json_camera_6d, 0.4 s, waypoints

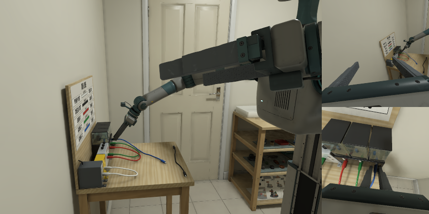R -272 183 1271, -60 79 11, -12 -23 97, 22. L 54 -55 365, -78 9 62, 62 -2 78, 128. Base. Camera 1380, 0 -97 -23
{"right": {"position": [-0.272, 0.183, 1.271], "rotation": [-0.792, -0.564, -0.233, -0.120, -0.231, 0.966], "gripper": 0.022}, "left": {"position": [0.054, -0.055, 0.365], "rotation": [-0.081, -0.996, 0.043, 0.623, -0.017, 0.782], "gripper": 0.128}, "base": [0.000, 0.000, 0.000]}

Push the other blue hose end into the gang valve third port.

{"right": {"position": [-0.238, 0.147, 1.252], "rotation": [-0.760, -0.528, -0.379, -0.308, -0.221, 0.925], "gripper": 0.022}, "left": {"position": [0.053, -0.054, 0.365], "rotation": [-0.081, -0.996, 0.043, 0.623, -0.017, 0.782], "gripper": 0.128}, "base": [0.000, 0.000, 0.000]}
